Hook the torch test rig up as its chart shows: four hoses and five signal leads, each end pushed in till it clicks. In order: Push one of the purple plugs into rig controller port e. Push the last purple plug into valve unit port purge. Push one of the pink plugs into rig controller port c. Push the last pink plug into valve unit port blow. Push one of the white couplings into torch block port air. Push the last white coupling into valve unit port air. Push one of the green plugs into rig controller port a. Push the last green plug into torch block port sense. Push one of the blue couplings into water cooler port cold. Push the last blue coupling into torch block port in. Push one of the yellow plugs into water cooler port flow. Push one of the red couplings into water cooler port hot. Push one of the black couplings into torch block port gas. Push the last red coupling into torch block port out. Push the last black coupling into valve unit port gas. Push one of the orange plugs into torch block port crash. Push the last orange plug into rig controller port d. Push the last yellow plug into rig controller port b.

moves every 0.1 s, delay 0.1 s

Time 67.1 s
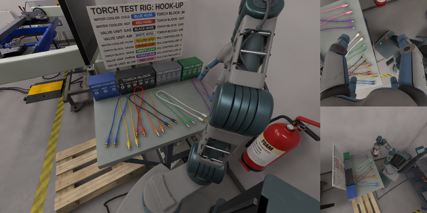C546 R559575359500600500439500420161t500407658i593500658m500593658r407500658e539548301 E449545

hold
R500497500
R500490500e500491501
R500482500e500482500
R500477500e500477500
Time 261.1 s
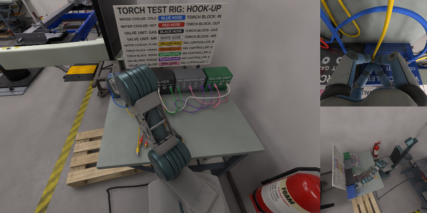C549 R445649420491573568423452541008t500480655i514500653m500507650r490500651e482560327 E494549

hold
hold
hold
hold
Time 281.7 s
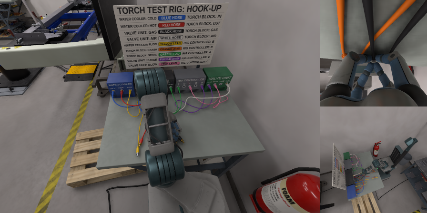C549 R517664340538570439586449495009t500481658i520500657m500509653r491500653e491566335 E494549

hold
hold
R500496500500499501500
R499486501500498502500
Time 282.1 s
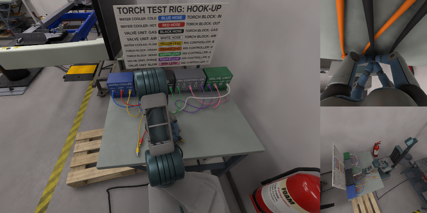C549 R517664340538570439586449495007t500482657i519500657m500508653r492500653e491566335 E494549

R497476505501493506500t500529481i456500467m500470475r530500475
R494470511503486512500t500523487i461500475m500476483r524500483
R491470516505479517500t500519490i463500477m500479486r521500486
R490473519506475519500t500521488i458500472m500475482r525500482
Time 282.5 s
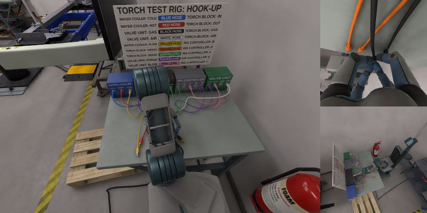C549 R516655342537575445591458504003t500487655i523500660m500508653r492500653e493560329 E494549

R489478521506472519500t500523485i454500467m500471477r529500477
R488481524506470518500t500525482i451500463m500469474r531500474
R487483525507469516500m500468474r532500474
R487485525508468514500t500524483m500469474
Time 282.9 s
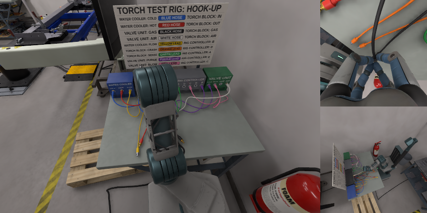C549 R510646352532588466590482539002t500488655i523500660m500508653r492500653e497552316 E494549

R487487526509468512500t500525483i450500461m500468472r533500472
R488489527509468510500i449500460m500467472
R488490528509467508500
R487492528510466506500
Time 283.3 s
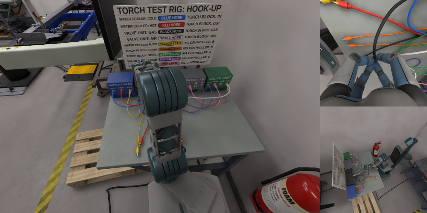C549 R505640364526596491565490575001t500488655i523500660m500508653r492500653e501548307 E494549

R487494528511466505500
R487495529512467503500e504498487
R487496529512467501500
R487498529513467499500
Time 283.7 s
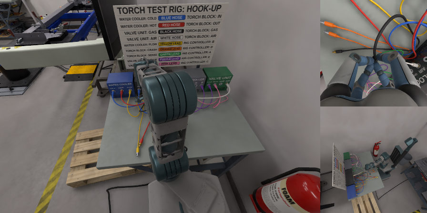C549 R498638376517597517522480595001t500488655i523500660m500508653r492500653e503547301 E494549

R489500529514467497500
R489501530515468495500
R488503529516469493500
R489506529516469492500
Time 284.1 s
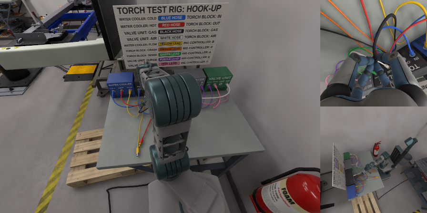C549 R493637390506591541475462589001t500488655i523500660m500508653r492500653e505547300 E494549

R491508530517470490500
R491510531518472488500
R490514534516477489500
R490519538511484492500
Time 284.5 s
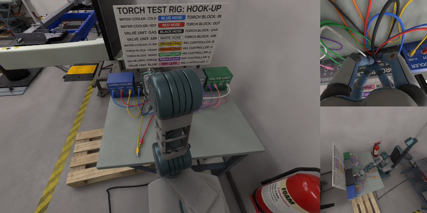C549 R487640403496578562435450558001t500488655i523500660m500508653r492500653e506547306 E494549

R493520535506491496500
R496518525503497498500
R498511513
R500505505
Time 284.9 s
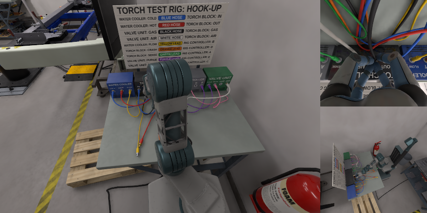C549 R483647417491571569423451541001t500488655i523500660m500508653r492500653e504551321 E494549

Rt500523485i452500464m500470475r531500475
Rt500518489i458500472m500476482r524500482
R501501500t500513493i466500480m500483489r517500489
Rt500510495i470500483m500487492r513500492
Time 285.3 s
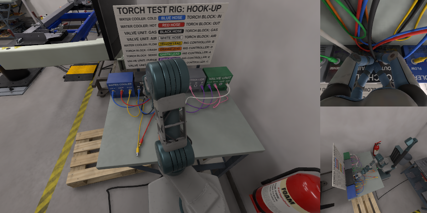C549 R483648418491571570423450541001t500488655i524500660m500508653r492500653e503552323 E494549

hold
hold
hold
hold
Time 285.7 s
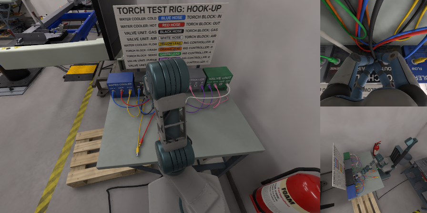C549 R484649418491571570423450541003t500487655i524500660m500509654r491500654e503552323 E494549

R500500499503497501500
R500499499507494501500i470500484m500487492r513500492
R501499499509493501500
R501500499509493501500
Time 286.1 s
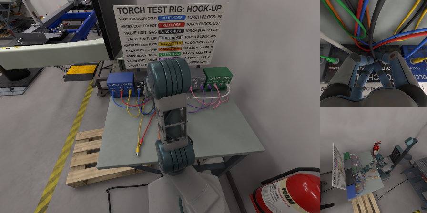C549 R483648418488568573422448535003t500487655i524500660m500509654r491500654e505552323 E494549

hold
hold
hold
hold
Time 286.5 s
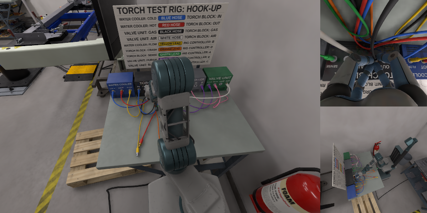C549 R483648418483562577421445526003t500487655i524500660m500509654r491500654e506552324 E494549

hold
hold
hold
R500500501496500500500
R500500502492500500500
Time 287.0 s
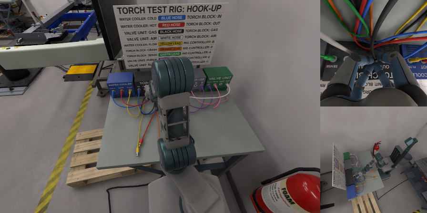C549 R484648418483562576421445527003t500487655i524500660m500509654r491500654e507552325 E494549

R500500502489500499500
R500501502489500499500
R500501502489500499500
R501501503490500499500
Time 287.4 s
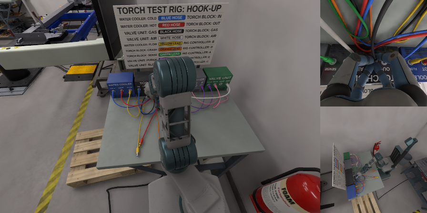C549 R484649419484573566420451535003t500487655i524500660m500509654r491500654e508551325 E494549

R500500502493500499500
hold
hold
hold
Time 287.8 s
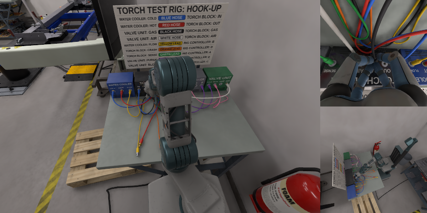C549 R484649419485579560420455539003t500487655i524500660m500509654r491500654e508552326 E494549

hold
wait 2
R501500499504503501500
R501500499507506501500
R501499498508508500500
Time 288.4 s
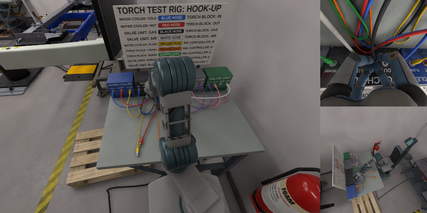C549 R484649419486576563421453539003t500487655i524500660m500509654r491500654e508552326 E494549

R502499498508509500500
R502499498508508501500t500512494i468500483m500485491r515500491
R501499499508507501500
R500500499505505500500t500510494i470500484m500488492r513500492
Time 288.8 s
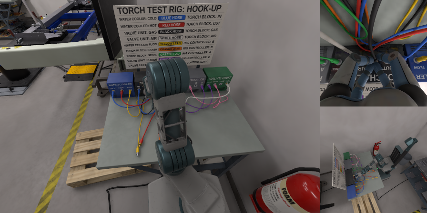C549 R485649419493568573427447542003t500487655i524500660m500509654r491500654e503552324 E494549

R500500500t500512494i468500483m500486491r515500491
Rt500510495i471500485m500488493r512500493
hold
hold
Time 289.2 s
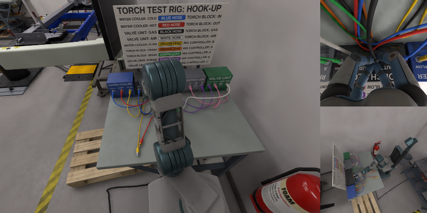C549 R485649419495566575428446543003t500487656i524500660m500509654r491500654e501552323 E494549

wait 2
R500500501
R499500502
R499500504
R499500505
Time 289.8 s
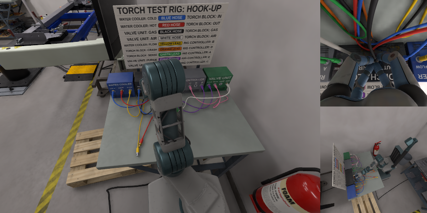C549 R484649419495566575428446543003t500487656i524500660m500509654r491500654e501553324 E494549

R500500504
R499500504t500511494i470500484m500487492r513500492
R499500505t500513492i466500481m500483489r517500489
R499500505t500516490i462500477m500480486r521500486
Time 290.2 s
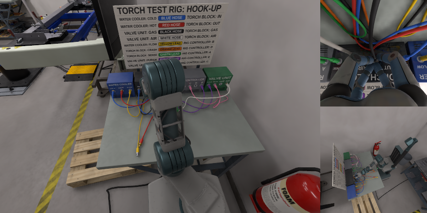C549 R484649421495566575428446543003t500487656i524500660m500509654r491500654e501553325 E494549

Rt500519489i458500474m500476483r524500483
Rt500522486i453500467m500471477r529500477
Rt500525483i449500461m500467472r533500472
Rm500468473r533500473
hold
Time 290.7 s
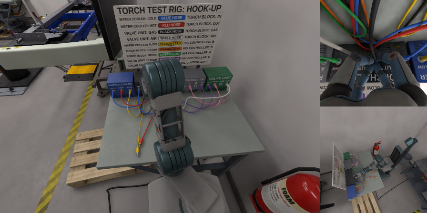C549 R484649421495566575428446543001t500488655i524500660m500508653r491500653e501553325 E494549

Rt500524484i450500462
R499500504
R499499506
R499499506
R499499507
R499499508m500469474r532500474
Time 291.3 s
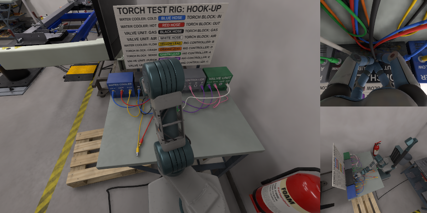C549 R484649422495567574428446544001t500489655i524500660m500508653r491500653e501553326 E494549

R499499509
R498499510
R499499509
R499499508
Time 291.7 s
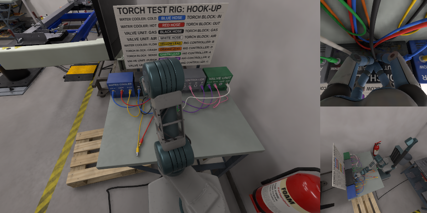C549 R484649423495567574428447544001t500489655i524500660m500508653r491500653e501554327 E494549

R499499510
R499499511
hold
R499499511
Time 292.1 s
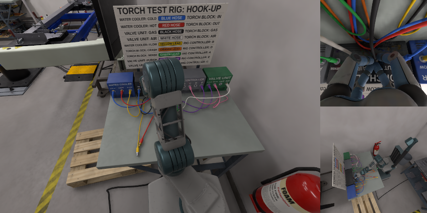C549 R484649424495568574428447544001t500488655i524500660m500508653r491500653e501554328 E494549

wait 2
R499499505t500513493i471500485m500482488r518500488
R500499500t500499500i499500500m500501500r501500500
R500499498t500498500i502500500m500502500r498500500
R500498496t500496500i503500499m500504500r496500500
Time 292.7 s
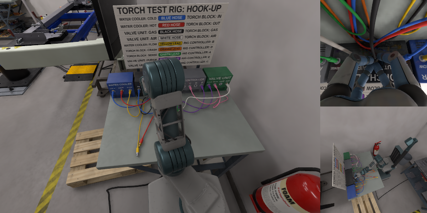C549 R484648423495566575428446543005t500487655i526500661m500510654r490500654e501554326 E494549

R500491492t500491501i505500498m500509501r491500501
R500482487500499499500t500488502i502500497m500511502r489500502
R499474476497495496500i500500498m500511503r489500503
R497471467493490492500t500496501i497500498
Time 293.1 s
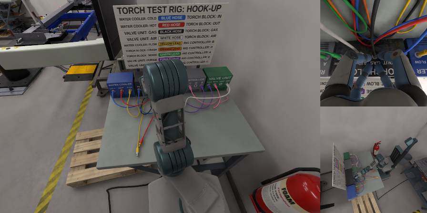C549 R484643418495566575427447542025t500476657i530500659m500520656r480500656e502551321 E494549

R497475464488482486500m500505501r495500501
R496482467485476483500e514495471
R496488469484472482500
R495491468484470483500i499500500
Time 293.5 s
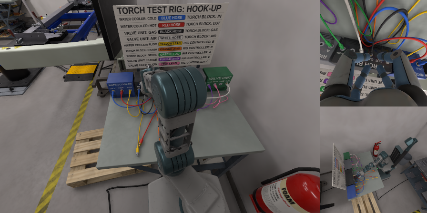C549 R483634403491579561408470526033t500474657i527500657m500526657r474500657e508547306 E494549

R495493468484469486500t500499500
R495495469484468488500
R495497469484466490500
R495498468485466491500
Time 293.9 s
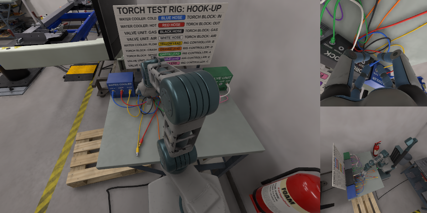C549 R481632389487592537401491485034t500474657i526500657m500526657r474500657e513547302 E494549

R496500468486465494500
R494501468486465496500
R495503468486465498500
R495504468486464500500
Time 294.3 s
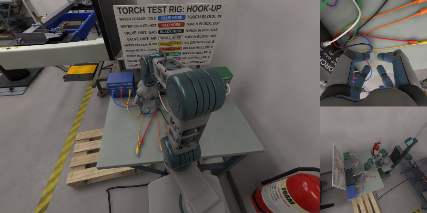C549 R479632375483598511420493441034t500473657i526500657m500526657r474500657e517547304 E494549

R495505468486464503500
R495506469486465505500
R495508469487465508500
R494510469487465510500e498504527
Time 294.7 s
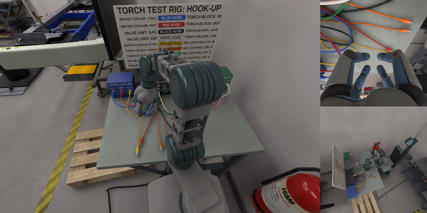C549 R477634361482597483459477412034t500473657i526500657m500526657r474500657e519547312 E494549

R495511469487466512500
R494513470487467514500
R495515471487468516500
R495518472488469518500
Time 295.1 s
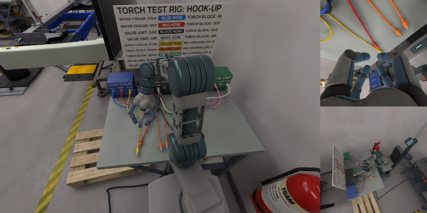C549 R474638347480588457510458410034t500473657i526500657m500526657r474500657e518549323 E494549

R495523472489473518500
R496528474490479516500
R497527482494488510500
R498522490498495504500
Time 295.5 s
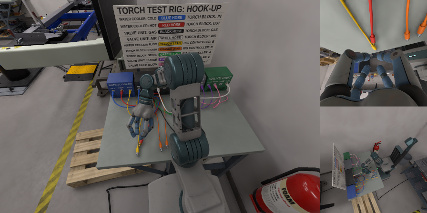C549 R473648335481575437551452428034t500473657i526500657m500526657r474500657e515555336 E494549

R500512496
R500504499
hold
R500500500
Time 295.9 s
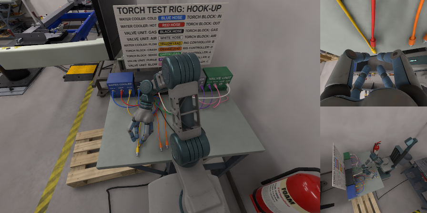C549 R472653334481574436553453430034t500473657i526500657m500526657r474500657e514557339 E494549

hold
hold
hold
R502504504499496500500
R503508507497492500500
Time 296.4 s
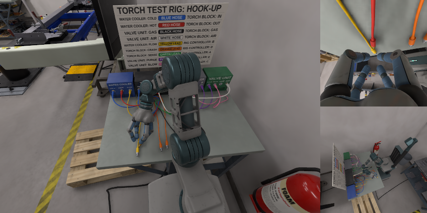C549 R473653334481574436553453430034t500473657i526500657m500526657r474500657e514556339 E494549

R504512508496489501500
R503514507495488501500
R503514505497491501500
R502513503499496500500
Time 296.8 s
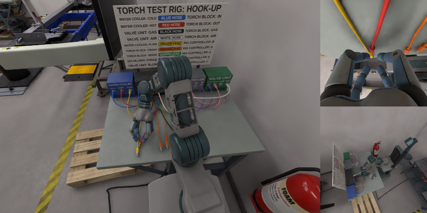C549 R474658337491570429564449442034t500473657i526500657m500526657r474500657e510563348 E494549

R501509501500499500500
R501506500
R502503500
R505500499
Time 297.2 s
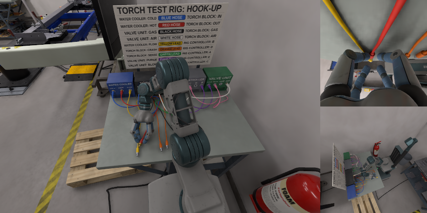C549 R475662337493569428565449444034t500473657i526500657m500526657r474500657e509566351 E494549

R507499498
R506500498
R503503499
R499505500
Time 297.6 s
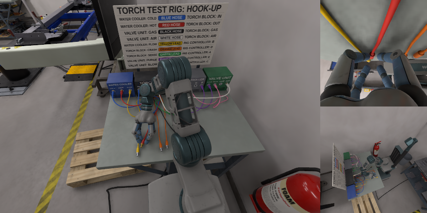C549 R477662337492570429565449443034t500473657i526500657m500526657r474500657e510565350 E494549

R498505500
R499504500
R499503500
Rt500499501
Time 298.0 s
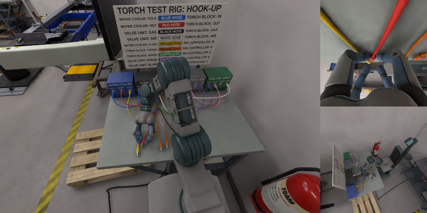C549 R477663337492570429565449444032t500475656i524500657m500526657r474500657e510566351 E494549

Ri503500501
R500502500t500497502
Ri504500502
Rt500496502
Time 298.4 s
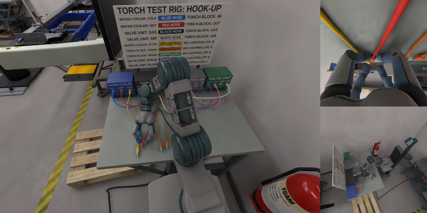C549 R477664337492570429565449444031t500476657i524500656m500526657r474500657e510566351 E494549

Rt500495502i505500502
Rt500502501i499500501m500496500r504500500
Rt500510501i490500501m500489500r511500500
R500503500t500507501
Rt500503497i495500497m500495497r505500497
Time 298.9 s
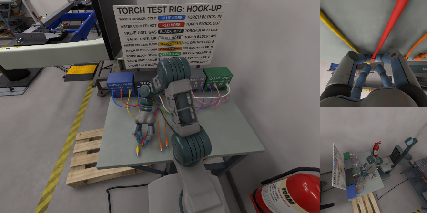C549 R477664337492570429565450444022t500480659i521500658m500520657r480500657e510566351 E494549

Rt500514489i478500485m500482487r518500487
R499503499t500525482i464500471m500469475r531500475
Rt500528482i460500468m500468474r532500474
Rt500526483i461500470m500474479r526500479
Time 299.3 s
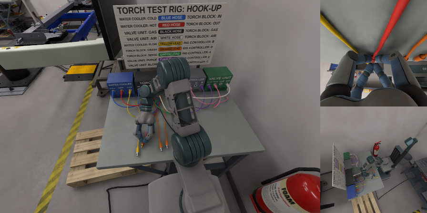C549 R477664337493570429565449444009t500481655i519500656m500509650r491500650e510567351 E494549

R500496501500501499500
R500486502501502498500
R500476506504506495500t500522487i467500476m500479485r520500485
R500471510508514488500t500517491i474500483m500486491r514500491
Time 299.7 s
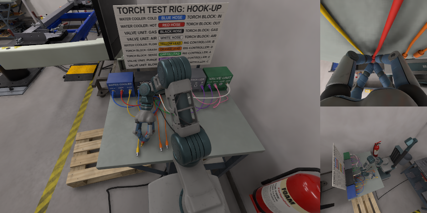C549 R477660337492571430563449441008t500482655i519500655m500508650r492500650e510565350 E494549

R500471515511522483500t500513494i479500488m500491495r509500495
R501474518513526482500t500516491i474500484m500487491r513500491
R501477521514529482500t500520489i470500480m500482488r518500488e503479461
R500480523514531483500t500523487i466500476m500478484r521500484
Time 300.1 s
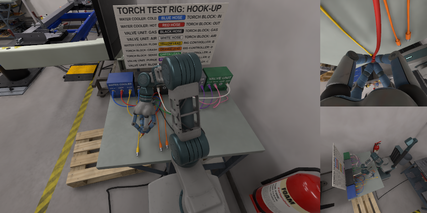C549 R477649345490584447527451417010t500481655i519500656m500509651r491500651e514555337 E494549

R499483524514531485500t500525484i463500472m500475480r525500480
R500485526514532487500t500526483i461500470m500474479r526500479
R500486527515533489500
R499488527515534491500
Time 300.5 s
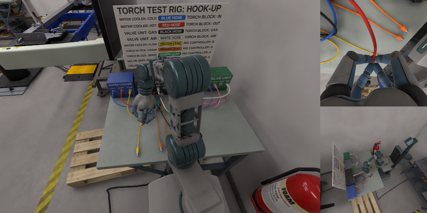C549 R476642356489595471475469408008t500482655i519500655m500508650r491500650e515549322 E494549

R499490527515534494500
R500492529515534496500
R500494529515535498500
R499495529515535500500
